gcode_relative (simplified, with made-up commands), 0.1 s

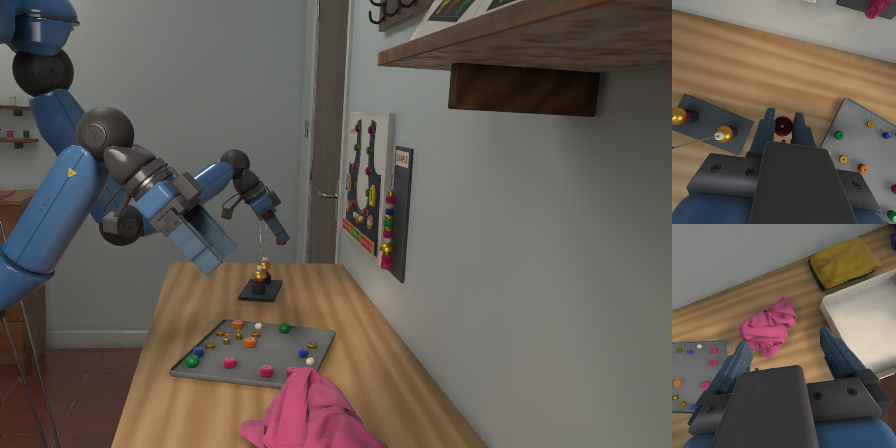R 536 -230 316, 70 0 -71, 0 -100 0, 94. L 544 539 199, 56 13 -82, 23 -97 0, 26. Camera 720 -1113 515, -2 99 -16, 100 3 5

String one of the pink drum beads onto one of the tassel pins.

T2 G91 G1 X-11.6 Y17.4 Z10.2 A-0.2 B-0.2 C0.8 S0.5
